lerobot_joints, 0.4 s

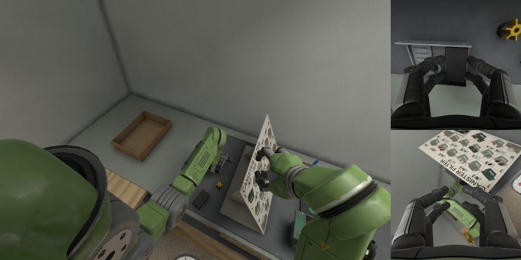R joints -28 -43 88 106 122 145 -53, 408 -23 1200, 57 30 -77, -71 -29 -64, 25, tips 18 -20 147, 18 20 146, -18 20 147, -18 -20 147. L joints -4 0 43 53 144 110 148, 556 170 840, 10 0 -99, -99 0 -10, 42, tips 18 29 147, 18 -29 147, -18 -29 147, -18 29 147. Torso joints 774. Base. Camera 103 36 1620, 60 31 -74, 46 -89 0
{"right_j1.pos": -28.3, "right_j2.pos": -42.8, "right_j3.pos": 87.9, "right_j4.pos": 106.1, "right_j5.pos": 122.1, "right_j6.pos": 144.8, "right_j7.pos": -53.0, "right_grip.pos": 20, "right_thumb_x.pos": 18.4, "right_thumb_y.pos": -20.3, "right_thumb_z.pos": 146.5, "right_index_x.pos": 18.4, "right_index_y.pos": 20.4, "right_index_z.pos": 146.5, "right_middle_x.pos": -18.4, "right_middle_y.pos": 20.5, "right_middle_z.pos": 147.0, "right_ring_x.pos": -18.4, "right_ring_y.pos": -20.4, "right_ring_z.pos": 146.5, "left_j1.pos": -3.6, "left_j2.pos": 0.3, "left_j3.pos": 43.1, "left_j4.pos": 52.6, "left_j5.pos": 144.1, "left_j6.pos": 109.7, "left_j7.pos": 148.3, "left_grip.pos": 34, "left_thumb_x.pos": 18.4, "left_thumb_y.pos": 29.3, "left_thumb_z.pos": 146.8, "left_index_x.pos": 18.4, "left_index_y.pos": -29.2, "left_index_z.pos": 146.7, "left_middle_x.pos": -18.4, "left_middle_y.pos": -28.9, "left_middle_z.pos": 146.6, "left_ring_x.pos": -18.4, "left_ring_y.pos": 28.8, "left_ring_z.pos": 146.6, "t1.pos": 774.2, "forward.pos": 0.0, "left.pos": 0.0, "turn_left.pos": 0.0}

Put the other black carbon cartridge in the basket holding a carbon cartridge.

{"right_j1.pos": -28.3, "right_j2.pos": -42.9, "right_j3.pos": 87.9, "right_j4.pos": 106.2, "right_j5.pos": 122.1, "right_j6.pos": 144.8, "right_j7.pos": -53.0, "right_grip.pos": 20, "right_thumb_x.pos": 18.4, "right_thumb_y.pos": -20.3, "right_thumb_z.pos": 146.6, "right_index_x.pos": 18.4, "right_index_y.pos": 20.3, "right_index_z.pos": 146.5, "right_middle_x.pos": -18.4, "right_middle_y.pos": 20.6, "right_middle_z.pos": 146.9, "right_ring_x.pos": -18.4, "right_ring_y.pos": -20.2, "right_ring_z.pos": 146.7, "left_j1.pos": -3.6, "left_j2.pos": -0.5, "left_j3.pos": 45.5, "left_j4.pos": 53.5, "left_j5.pos": 142.3, "left_j6.pos": 113.2, "left_j7.pos": 146.5, "left_grip.pos": 34, "left_thumb_x.pos": 18.4, "left_thumb_y.pos": 29.7, "left_thumb_z.pos": 146.8, "left_index_x.pos": 18.4, "left_index_y.pos": -29.3, "left_index_z.pos": 146.8, "left_middle_x.pos": -18.4, "left_middle_y.pos": -29.0, "left_middle_z.pos": 146.6, "left_ring_x.pos": -18.4, "left_ring_y.pos": 28.5, "left_ring_z.pos": 146.6, "t1.pos": 774.3, "forward.pos": 0.0, "left.pos": 0.0, "turn_left.pos": 0.0}
